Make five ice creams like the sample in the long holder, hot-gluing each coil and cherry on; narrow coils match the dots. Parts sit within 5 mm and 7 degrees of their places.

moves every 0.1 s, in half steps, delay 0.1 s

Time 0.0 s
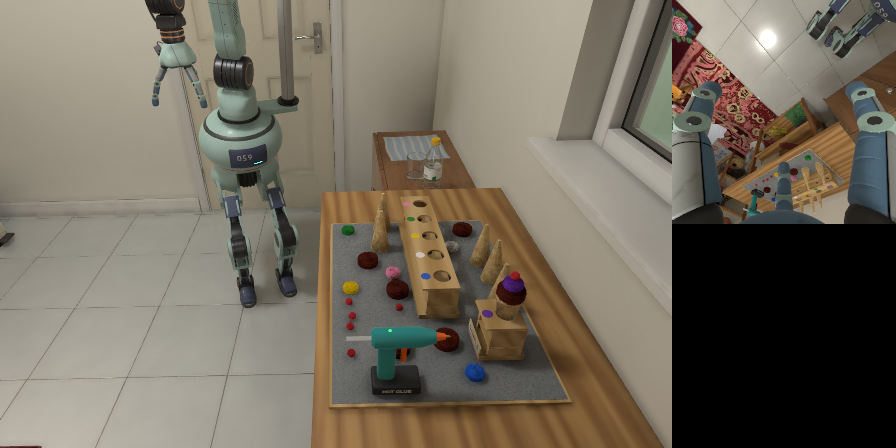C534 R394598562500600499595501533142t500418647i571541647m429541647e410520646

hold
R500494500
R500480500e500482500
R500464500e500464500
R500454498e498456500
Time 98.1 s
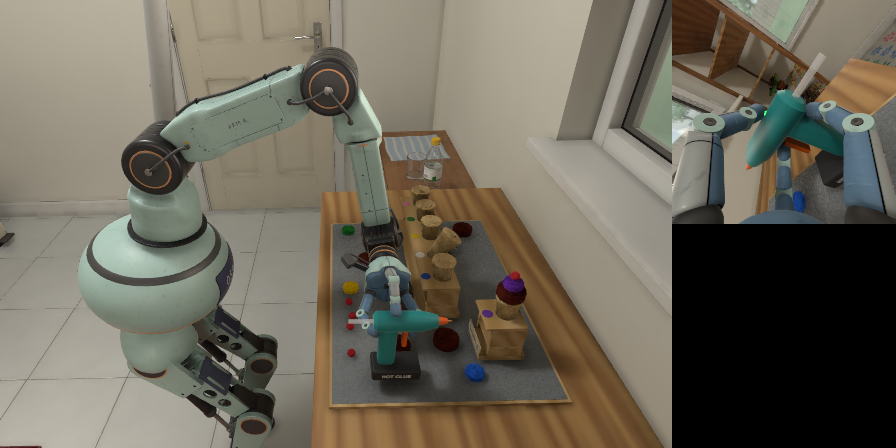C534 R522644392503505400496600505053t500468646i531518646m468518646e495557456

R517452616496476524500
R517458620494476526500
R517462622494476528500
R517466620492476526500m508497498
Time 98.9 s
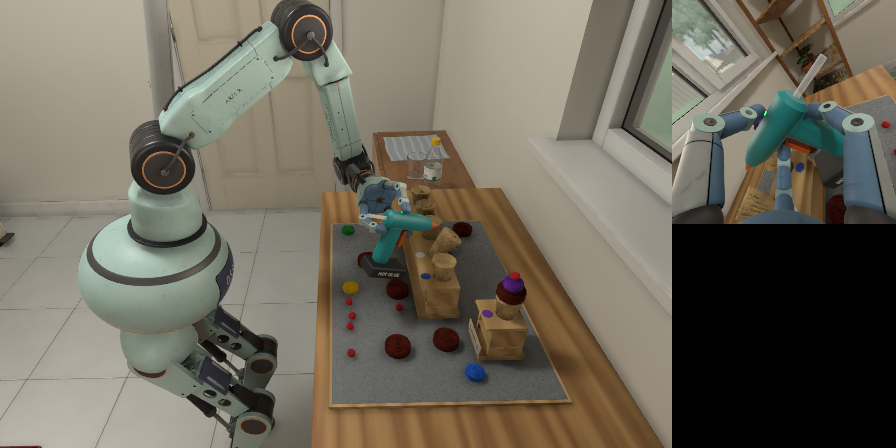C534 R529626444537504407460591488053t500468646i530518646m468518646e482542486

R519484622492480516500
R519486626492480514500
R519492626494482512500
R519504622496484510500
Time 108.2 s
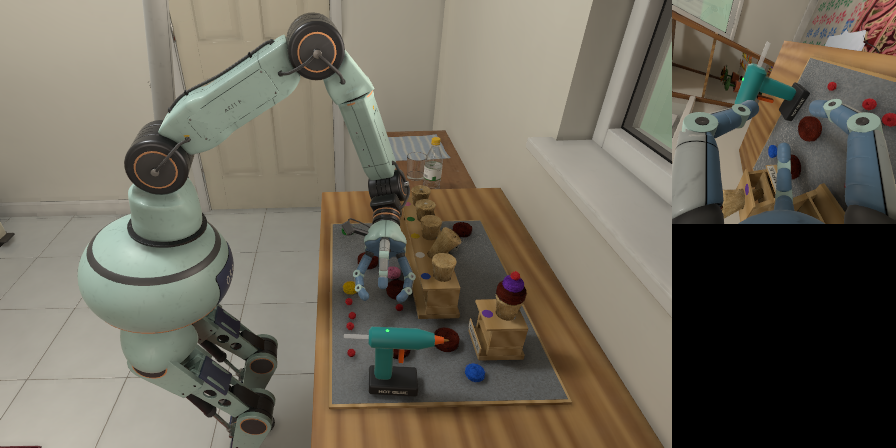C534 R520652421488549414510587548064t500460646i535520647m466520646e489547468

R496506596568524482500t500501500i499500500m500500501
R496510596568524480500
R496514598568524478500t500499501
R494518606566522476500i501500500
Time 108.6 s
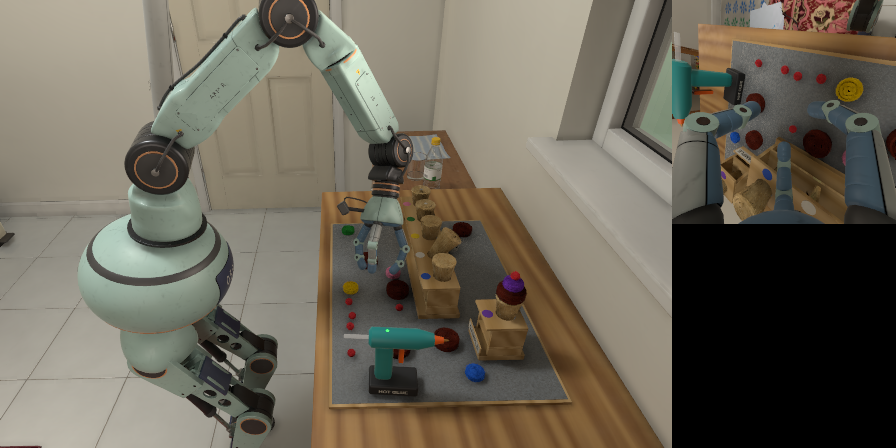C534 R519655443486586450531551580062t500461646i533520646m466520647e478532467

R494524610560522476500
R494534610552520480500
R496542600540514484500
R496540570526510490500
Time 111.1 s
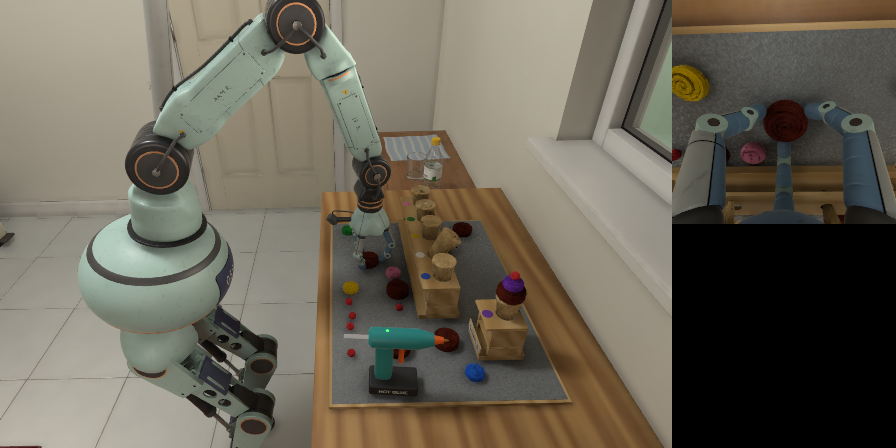C534 R517676476500600500552500585050t500468647i530518647m472517647e481535469

R500498500t500510497i488493496m512493496
R500488500
R504470504
R514436514500500496500
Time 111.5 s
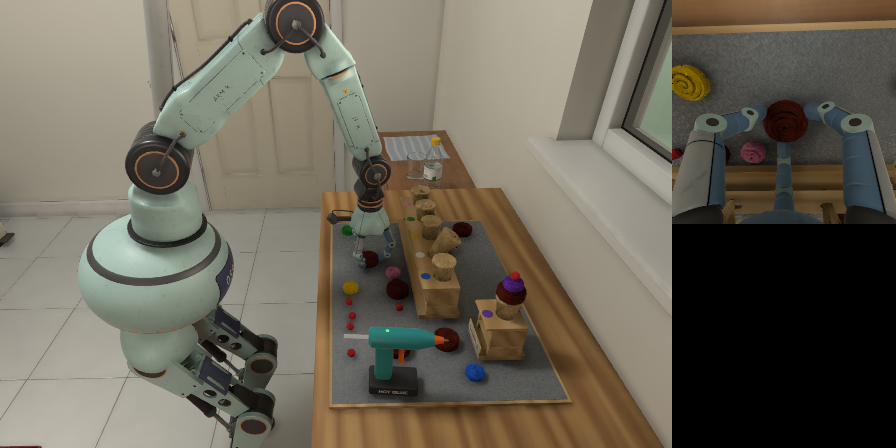C534 R517675476500600500552500585048t500469647i529517646m473516647e480535469

R528406526502500494500
R544398540
R556404552500498498500
R566412562
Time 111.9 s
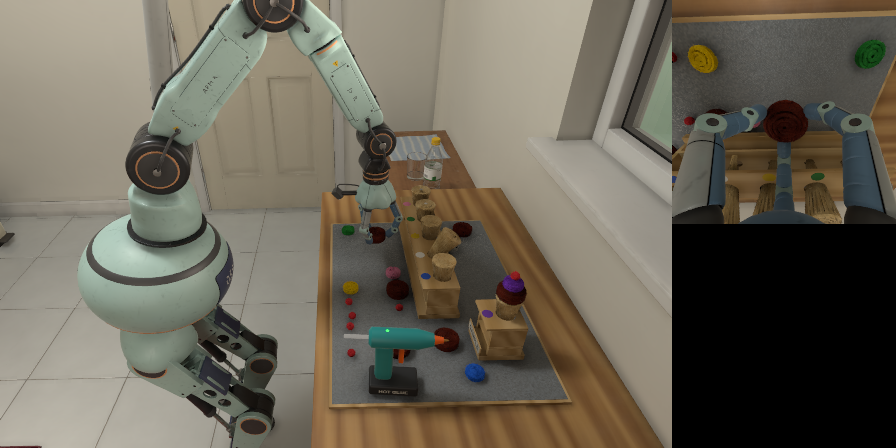C534 R523657482503600501552498585048t500469647i529517646m473516647e471525469

R572418568
R576428570
R580440572502500500500
R582468574502500502500
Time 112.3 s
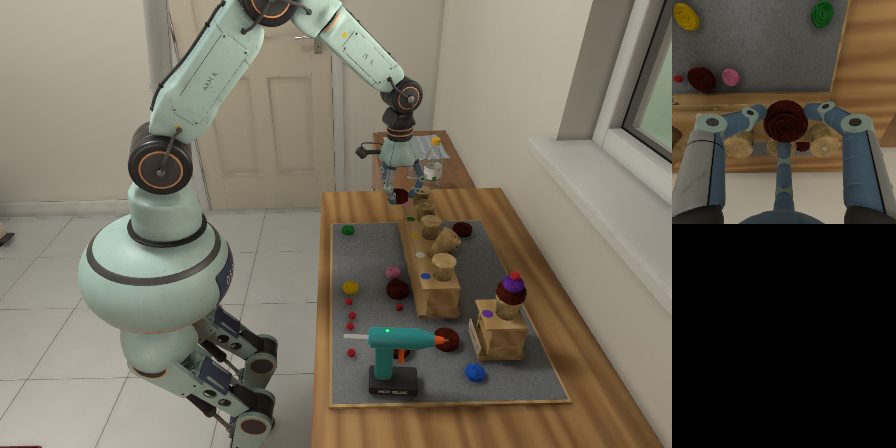C534 R538639496503600500552498586048t500469647i529517646m473516647e470525474

R576494572
R552516550500500504500
R526524524498500504500
R510518508
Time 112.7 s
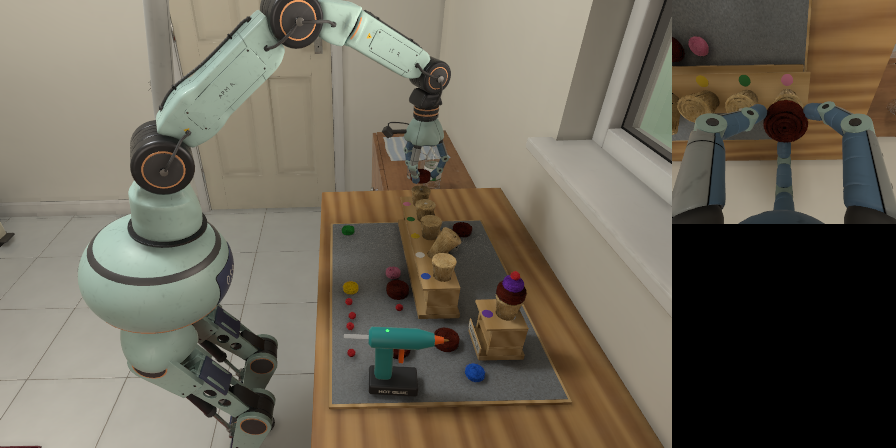C534 R553635511500600500552500586048t500469647i529517646m473516647e479537481

hold
hold
hold
hold
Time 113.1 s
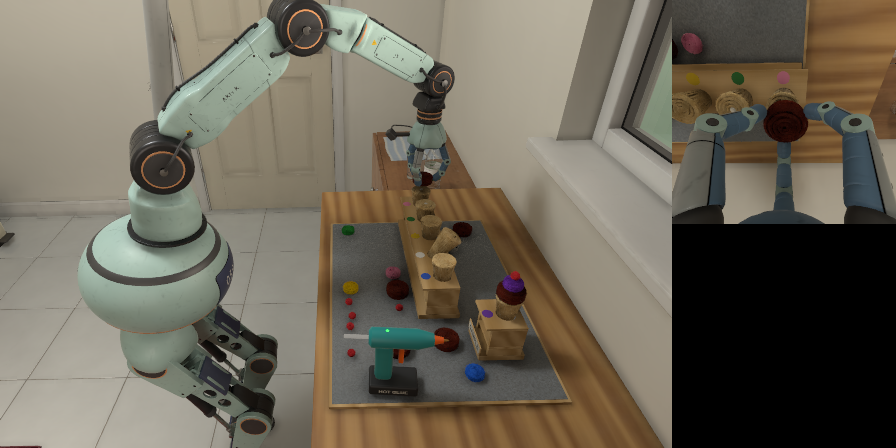C534 R554638512500600499552501586048t500469647i529517646m473516647e481540483

R500508498
R498516496
R498522496
R500524498
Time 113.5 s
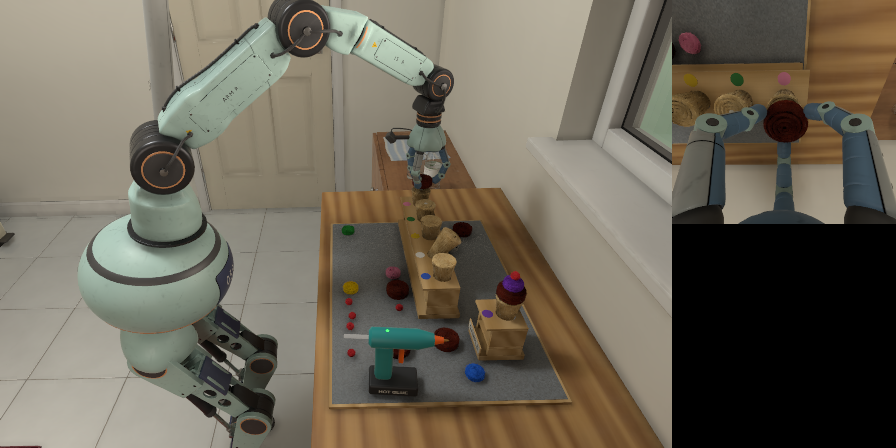C534 R554640511500600500552500586048t500469647i529517646m473516647e482540482

R500520498
R500514498t500507498i491495497m509495497
Rt500502499i497498499m503498499
R500506500t500499500i501501500m499501500
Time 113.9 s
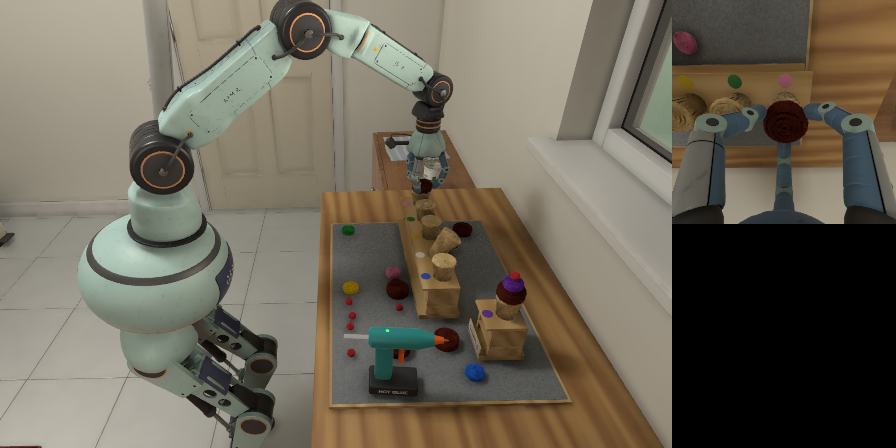C534 R554643511500600500552500586048t500469647i529517646m472516646e483541483

Rt500497500i503502500m497502500
R500504500t500495500i504502500m496502500
Rt500492500i506503500m494503500
Rt500494500i503501500m496502500
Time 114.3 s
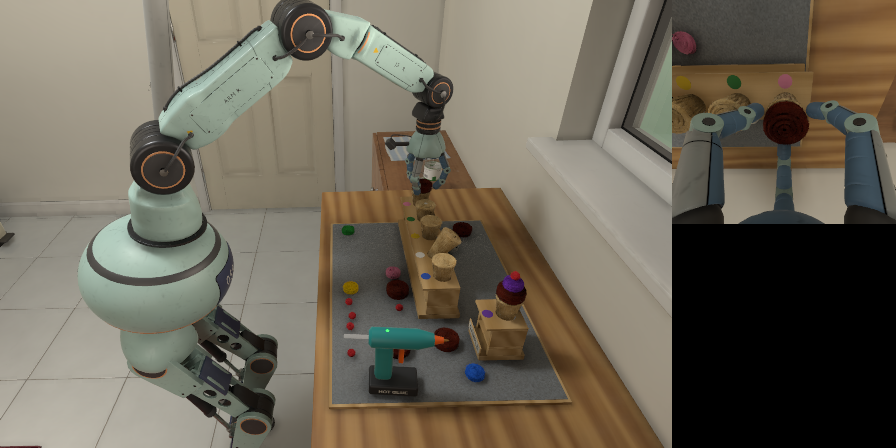C534 R554644511500600500552500586057t500465647i533519646m469518647e483542483

R500498500t500497500i501500500
R500488500
R502472500
R506444496502502496500
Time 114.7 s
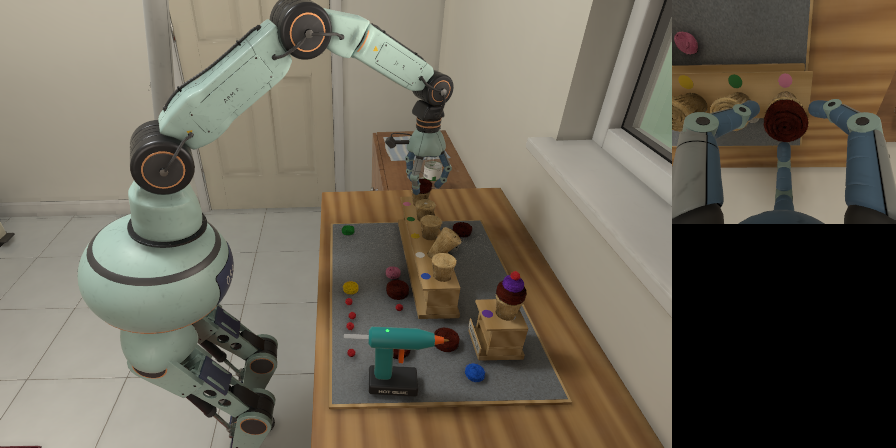C534 R554642511500600500552500586064t500460647i535520646m466520647e482541483

R516432490504508492500
R548476488502522492500
R580538488502538496500
R594586492502554498500
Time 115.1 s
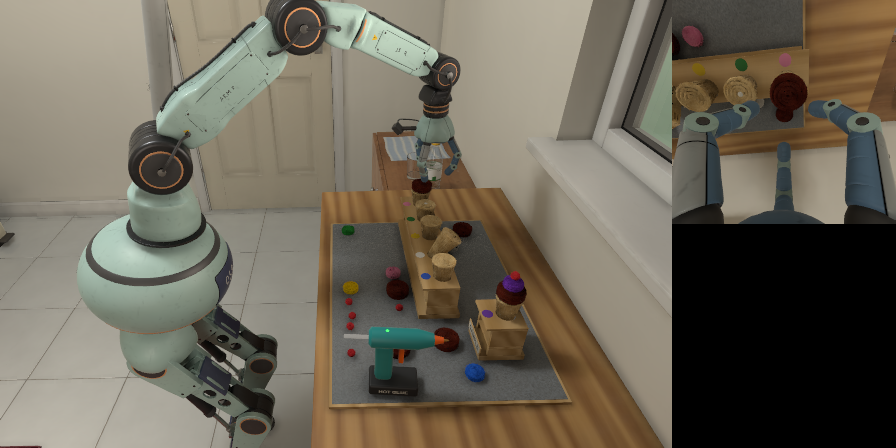C534 R562634509505600501562496579063t500460647i535520646m466520647e481539481

R588606494502564500500
R576614496504564498500
R564616498504556496500
R542592498502536496500
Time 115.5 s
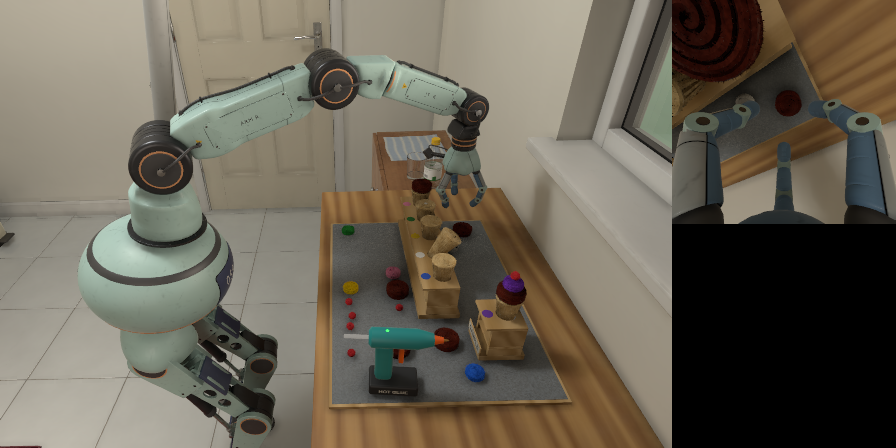C534 R580656508505600501590495543063t500460647i535520646m466520647e496566483

R522558500502516496500
R508528500500506498500
hold
hold
